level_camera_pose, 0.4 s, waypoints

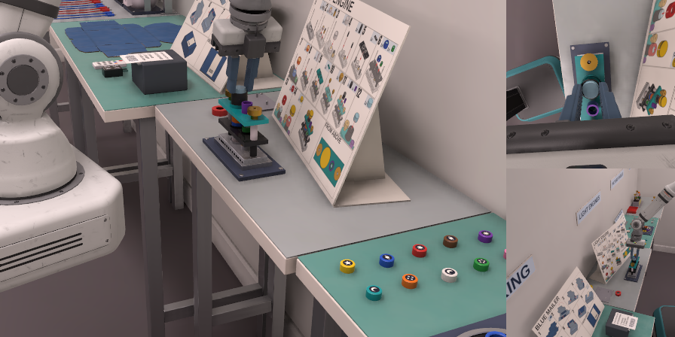R -15 342 1086, -11 97 23, 92 1 40, 23. Base. Camera 481, 1 42 91, 100 -2 0
R496585522489597523592501540023 B500500500

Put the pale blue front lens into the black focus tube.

R496584522489597523592501540020
